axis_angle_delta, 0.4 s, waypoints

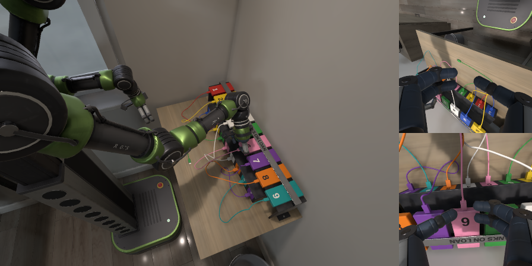R 580 -87 165, 7 0 -100, 0 100 0, 25, tips 0 -22 130, 12 20 131, -12 21 131. L 231 155 199, 24 -53 -81, 0 84 -55, 25, tips 0 22 129, 12 -21 130, -12 -21 131. Base. Camera 254 -455 910, 20 54 -82, 94 -33 1

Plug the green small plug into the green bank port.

right position: -9.4 3.4 0.0; rotation: 0.37 -0.38 -0.85 22.3; gripper: 2.5; thumb: 0.0 0.1 0.0; index: 0.0 0.0 0.0; middle: 0.0 0.0 0.0
left position: 0.0 0.0 0.0; thumb: 0.0 0.0 0.0; index: 0.0 0.0 0.0; middle: 0.0 0.1 0.0
base: 0.0 0.0 0.0
